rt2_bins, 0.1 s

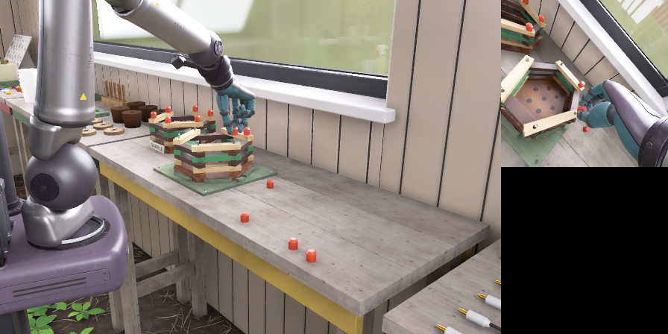R 456 247 143, 2 3 -100, 81 58 4, 9, tips 17 41 124, 22 66 126, 3 63 125, -10 40 66, -22 39 60. Base. Camera 91 -819 422, 34 88 -32, 93 -36 -1

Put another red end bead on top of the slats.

0 128 128 128 128 128 128 255 128 128 128 128 128 128 128 128 128 128 128 128 128 128 128 128 128 128
